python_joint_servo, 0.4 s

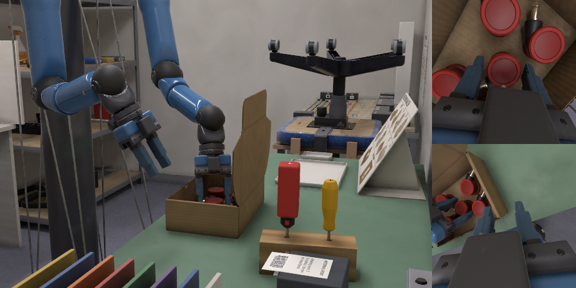R joints 14 -4 110 19 -84 -8, 494 -244 179, 42 23 -88, -1 -97 -26, 35. L joints -28 14 66 8 -61 -23, 511 -45 41, 22 -26 -94, -75 -66 0, 62. Torso joints 802. Base. Camera 1255 -1111 486, -56 80 -22, 82 57 0
right.servo_j([0.245, -0.063, 1.919, 0.334, -1.475, -0.144])
right.gripper.move(0.035)
left.servo_j([-0.489, 0.250, 1.145, 0.139, -1.071, -0.408])
left.gripper.move(0.062)
torso.move(0.802)
base.move(0.000, 0.000, 0.000)

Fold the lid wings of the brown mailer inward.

right.servo_j([0.244, -0.064, 1.922, 0.333, -1.476, -0.143])
left.servo_j([-0.466, 0.151, 1.441, 0.113, -1.239, -0.258])
left.gripper.move(0.035)
